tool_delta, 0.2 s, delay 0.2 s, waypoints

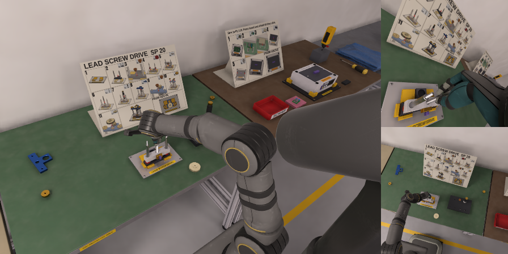R -62 679 676, 1 100 4, 15 -4 99, 3, tips 13 32 105, 20 46 106, 5 48 105. Base. Camera 788, 6 66 75, 100 -9 0

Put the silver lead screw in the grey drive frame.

R500500477500500500503t500498500i500502500m500502500 B499500500
